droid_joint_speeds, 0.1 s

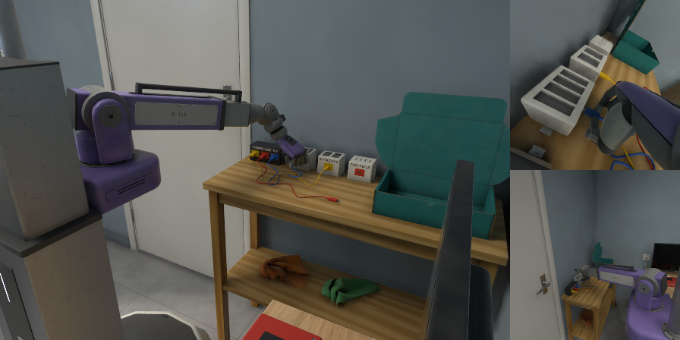R joints 21 80 84 -30 -60 85, 629 -295 25, 23 8 -97, -1 -100 -9, 0, tips 17 36 104, 19 57 104, 7 33 72, -8 29 65, -18 31 58. Torso joints 622. Base. Camera -532 -838 531, 79 49 -38, 53 -85 -1

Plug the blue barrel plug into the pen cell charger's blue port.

[0.00, 0.00, 0.012, 0.03, -0.03, 0.03, 1.00, 0.000, 0.000, 0.000, 0.000, 0.000, 0.000, 0.000, 0.000, 0.000, 0.000, 0.000, 0.000, 0.004, 0.000, -0.011, 0.000, 0.000, 0.000, 0.00]
